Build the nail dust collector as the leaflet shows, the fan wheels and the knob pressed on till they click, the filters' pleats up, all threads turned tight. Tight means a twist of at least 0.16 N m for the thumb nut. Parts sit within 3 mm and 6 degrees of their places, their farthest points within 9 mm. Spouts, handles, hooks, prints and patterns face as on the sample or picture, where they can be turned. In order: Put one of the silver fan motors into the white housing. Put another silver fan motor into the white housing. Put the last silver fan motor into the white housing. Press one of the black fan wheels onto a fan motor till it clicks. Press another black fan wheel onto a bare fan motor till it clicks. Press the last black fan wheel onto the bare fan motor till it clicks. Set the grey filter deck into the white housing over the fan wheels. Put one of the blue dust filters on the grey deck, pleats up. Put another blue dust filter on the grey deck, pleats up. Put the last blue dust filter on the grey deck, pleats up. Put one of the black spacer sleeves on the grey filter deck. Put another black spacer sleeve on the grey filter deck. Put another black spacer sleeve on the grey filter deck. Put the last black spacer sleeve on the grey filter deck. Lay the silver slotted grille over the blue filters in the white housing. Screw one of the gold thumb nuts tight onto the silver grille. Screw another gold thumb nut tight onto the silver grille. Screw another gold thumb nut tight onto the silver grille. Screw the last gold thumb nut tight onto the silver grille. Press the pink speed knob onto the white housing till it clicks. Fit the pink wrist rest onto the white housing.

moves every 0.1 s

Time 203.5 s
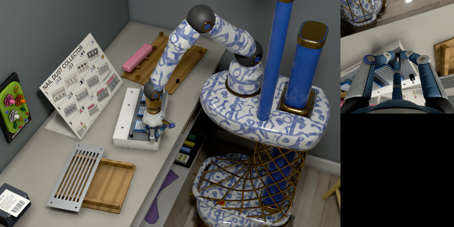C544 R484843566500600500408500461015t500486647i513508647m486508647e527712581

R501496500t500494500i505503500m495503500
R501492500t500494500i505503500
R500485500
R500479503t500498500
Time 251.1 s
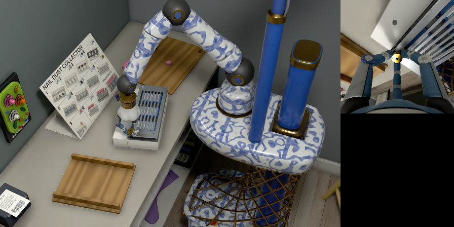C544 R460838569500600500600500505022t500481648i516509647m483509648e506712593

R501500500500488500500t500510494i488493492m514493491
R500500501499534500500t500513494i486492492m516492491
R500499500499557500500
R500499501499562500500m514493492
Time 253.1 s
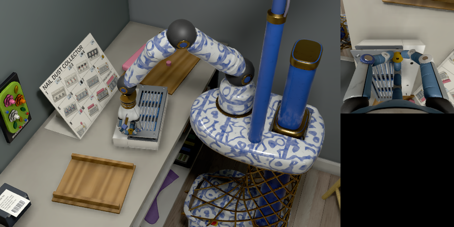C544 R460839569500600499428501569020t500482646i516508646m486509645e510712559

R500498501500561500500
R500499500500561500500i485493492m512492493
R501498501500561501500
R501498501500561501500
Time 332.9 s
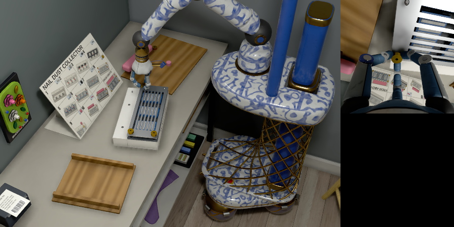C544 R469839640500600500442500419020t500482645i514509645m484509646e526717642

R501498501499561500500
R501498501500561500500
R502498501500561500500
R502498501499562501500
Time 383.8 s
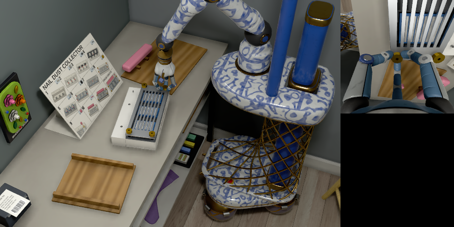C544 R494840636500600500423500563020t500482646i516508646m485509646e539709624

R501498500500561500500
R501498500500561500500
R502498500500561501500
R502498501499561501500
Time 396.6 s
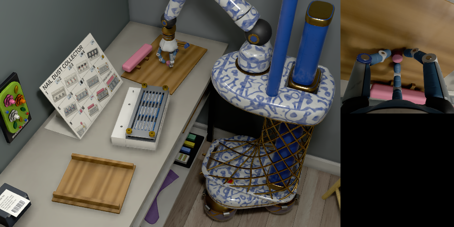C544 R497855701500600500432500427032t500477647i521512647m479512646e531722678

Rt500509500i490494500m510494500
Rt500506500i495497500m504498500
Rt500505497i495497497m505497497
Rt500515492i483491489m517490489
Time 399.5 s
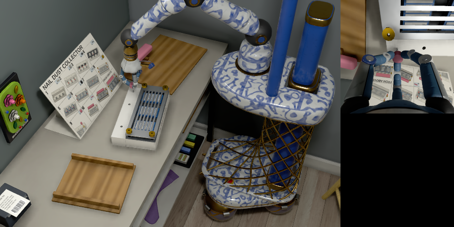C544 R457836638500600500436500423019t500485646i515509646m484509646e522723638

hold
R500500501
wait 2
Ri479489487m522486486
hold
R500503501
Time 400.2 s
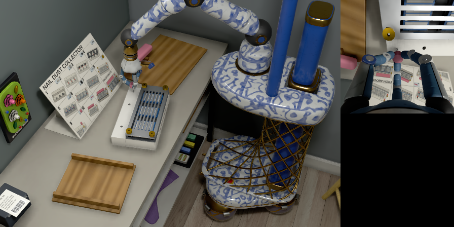C544 R457836638500600500436500423019t500484646i515509646m484509646e522723639

R500509501
R501513501500499500500
R501513501
R500510501
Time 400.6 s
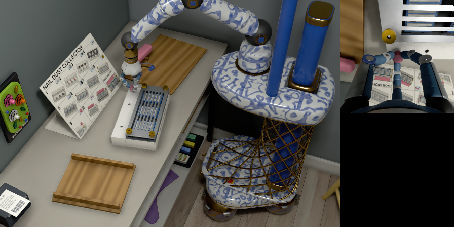C544 R458841638500600500436500423019t500484646i515509646m484509646e521725639

R500507500
R500505499
R501505499
R500505500
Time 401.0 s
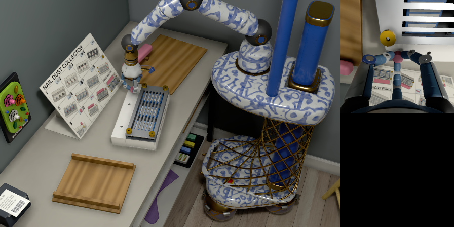C544 R458843638500600500436500423019t500484646i515509646m484509646e520727639

R500505500
R500503500
hold
R500501500t500520489i476487485m526485483
Rt500522488i474485482m528484480
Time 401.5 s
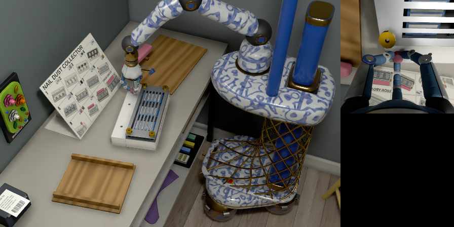C544 R458844638500600500436500423019t500485646i515509646m484509646e519727639

Rt499524486i471484479m531482477
R500503500
R500506500
R500508500e497505496
R500511500
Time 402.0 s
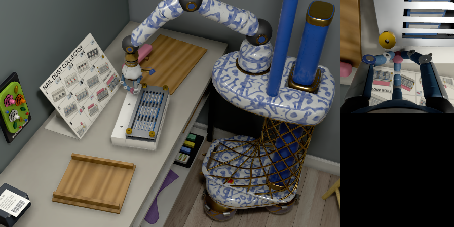C544 R458845638499600500436499423018t500485646i515509645m484509646e519728638

R500513500t500524486i471483479m530483479
R500514500
R500515500
hold
R500513500
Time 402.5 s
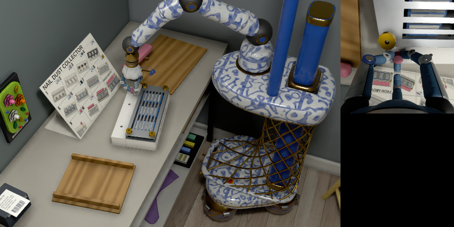C544 R458845638499600500436499423018t500485646i515509645m484509645e519728638

R500510500
R500508500
R500505500
R500503500
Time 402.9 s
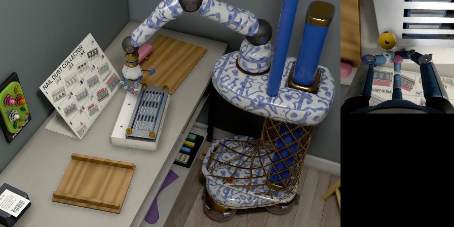C544 R458845638499600500436499423018t500485646i515509645m484509646e519728638

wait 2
Rt500519490i477487486m523486486
R500503500t500507497i492495496m509495496
R500502500t500499500i501500500m500500501
Rt500499500i501500500m499501500
R500501500t500498500i501501500m499501500
Rt500498500i501501500m498501500
R500500500t500493500i505503500m495503500
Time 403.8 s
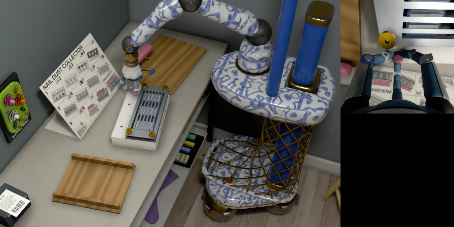C544 R458845638500600500436500423023t500482646i517510646m482510646e519728638

R500498500t500486500i512507500m489506500
R500490500t500483500i515509500m486508500
R500483503500502500500t500482500i516509500m484509500
R500481516501509500500t500483500i516509500m484509500
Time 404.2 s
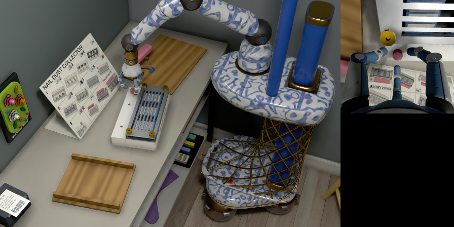C544 R458841639500600500436500424056t500464646i531518646m468518647e520726638

R500483531501517499500t500488500m490506500
R499487543501524498500
R499493549500527498500
R500498552501529498500i501500501
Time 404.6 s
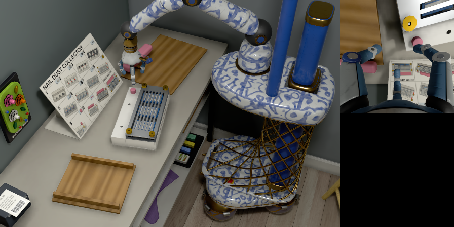C544 R457836652502600501418502443079t500453646i541524646m459524647e521724644

R499500552501531498500
R499500551501532498500
R499501552500532498500
R499501552500532498500
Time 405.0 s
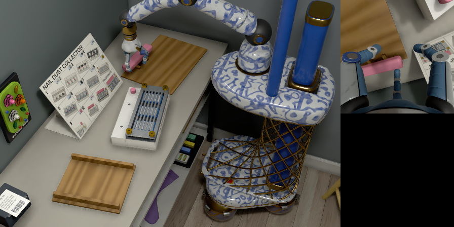C544 R456836677506600500401506491080t500452646i542524647m459524647e518730652

R500501552500531498500
R500502550500529499500
R500503547500526499500
R499504540500521499500
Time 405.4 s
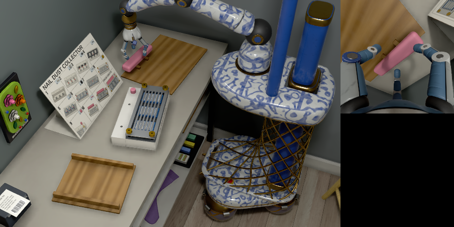C544 R456836695508600497405509529080t500452646i542524647m459524647e515739663

R499506532500517499500
R500508524500512500500
R500508516500508500500
R500505507500504500500
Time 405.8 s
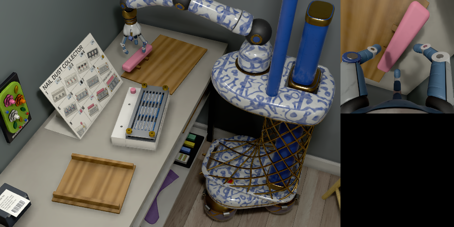C544 R456840708509599494415511551080t500452646i542524647m459524647e514747671

R500502502
hold
hold
hold
R499505498
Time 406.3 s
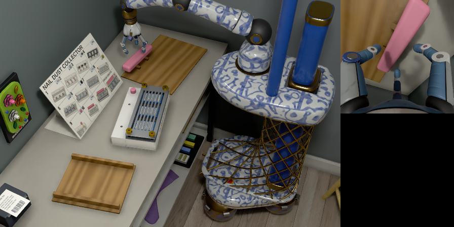C544 R455840709509599494415511552080t500452646i542524647m459524647e514747671

R498510497499499500500
R498513497
R499513499500499500500
R500512499
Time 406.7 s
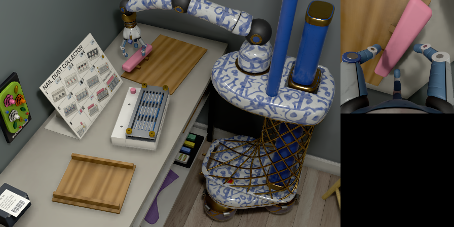C544 R455845708509599494415511551080t500452646i542524647m459524647e513751672

R499510500
R500507500
R500504500
hold
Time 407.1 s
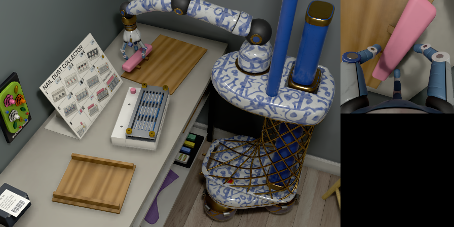C544 R455848708509599494414511551080t500452646i542524647m459524647e513753672

R500500500
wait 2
Rt500509501i494497500m505497500
hold
Rt500509501m505497500
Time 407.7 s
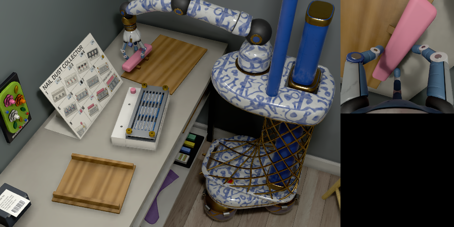C544 R455848708509599494414511551071t500459648i538522647m462522647e513753672

Rt500510500i496498499m503498500
Rt500511500i495497499m505497500
Rt500510499i494495498m506495499
Ri493492498m507493499
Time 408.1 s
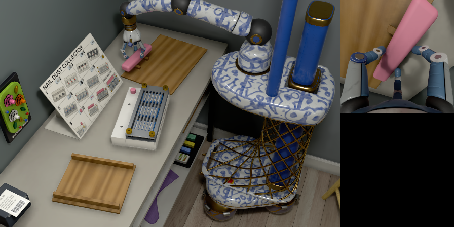C544 R455848708509599494414511551068t500462649i537524647m463523647e513753672

Ri493490498m507491498
Ri495488498m507490498
Rm506489498
hold
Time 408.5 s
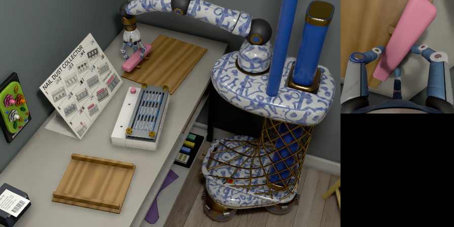C544 R455848708509599494414511551068t500460649i538521646m464522646e513753672

hold
R500490500e500495496
R501478499
R501465494500499501500
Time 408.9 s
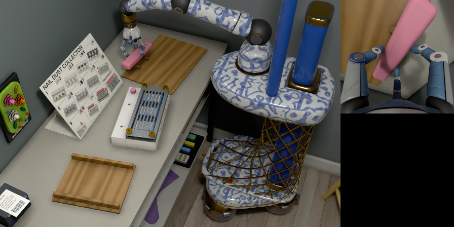C544 R455843707509599494414511550068t500459649i537520646m464520646e513750671

R501457488500497500500
R502457473500496500500
R504464458500495499500
R505475447500495499500
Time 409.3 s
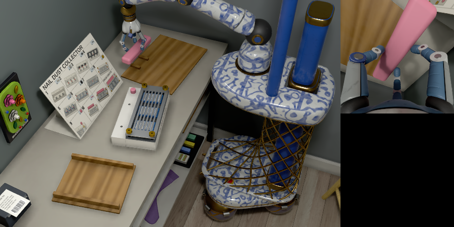C544 R456826694509599495411510545068t500459649i537520646m464520646e516735662

R505486442499495499500
R505494441499495500500
R505497440500494499500
R505499439500494499500e508488466
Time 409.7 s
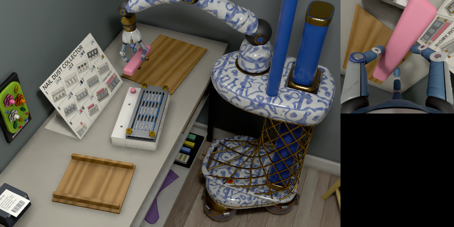C544 R459824669510599496408511538068t500459649i537520646m464520646e520725648

R505500439499494499500e508490467
R505499439499495500500
R505498440499495500500
R505499440500494499500
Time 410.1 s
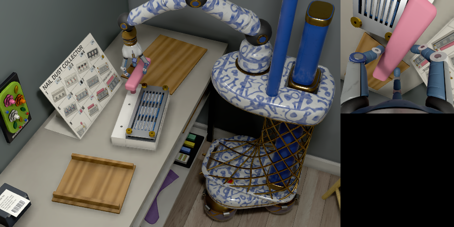C544 R461824647510599496406511531068t500459649i537520646m464520646e524721635

R505499440500494499500
R505499440499495500500
R505499440499495500500
R505500444499495500500
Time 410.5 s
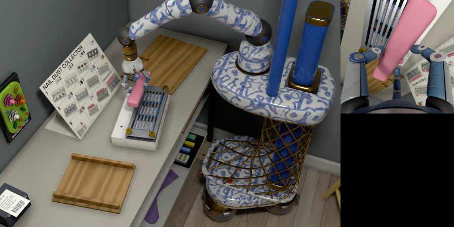C544 R464824618511599497403512522068t500459649i537520646m464520646e528720624

R504501449500496500500
R504503457500497500500
R503505465499497500500
R502507475
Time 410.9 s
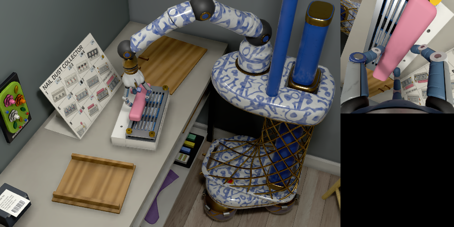C544 R466825603512599498402512518068t500459649i537520646m464520646e529723616

R501507483499499500500e500507489
R501504492
R501501498
hold
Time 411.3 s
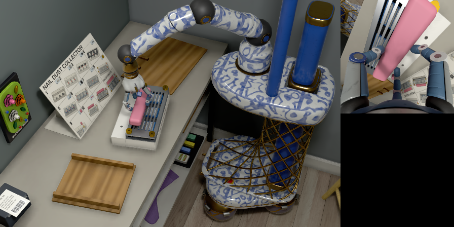C544 R466827598512599497402512517068t500459649i537520646m464520646e529725613

hold
hold
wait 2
R491500502
R480501504501500499500
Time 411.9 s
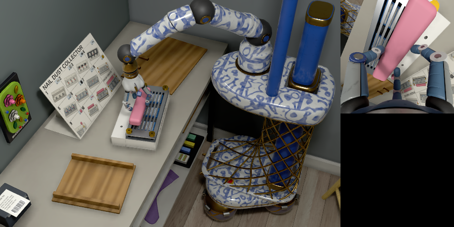C544 R465827598512599497402512517068t500459649i537520646m464520646e528726613

R469503506
R465505506501500499500
R470510506500501499500
R479516504500501499500
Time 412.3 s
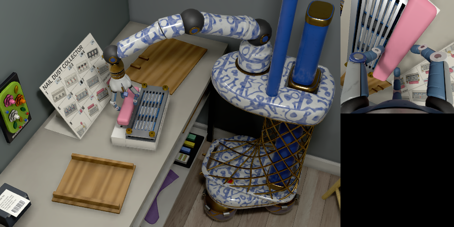C544 R453829600514599498403514517068t500459649i537520646m464520646e519740616

R488517502
R495515501
R499510501
R500506500
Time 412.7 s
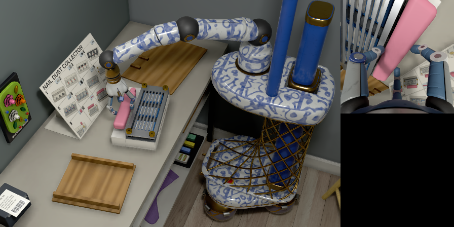C544 R449836601515599498403515518068t500459649i537520646m464520646e515747617

R500504500
R500503500
R500502500
R500502500
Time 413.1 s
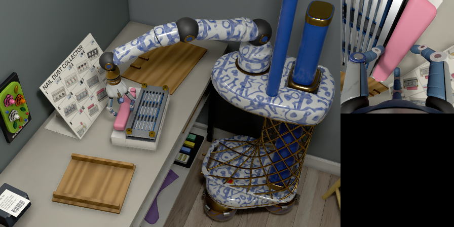C544 R449838601514599498403514518068t500459649i537520646m464520646e515748617

R500502500
R500502500
R500502500
R501503500
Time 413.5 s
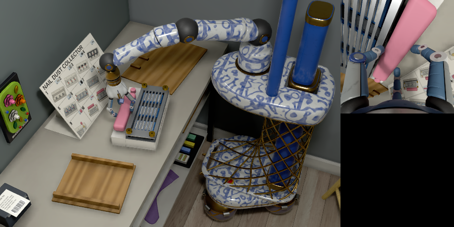C544 R448839601514599498403514518068t500459649i537520646m464520646e515749617

R501503500
R500503500
R500503500
R500502500
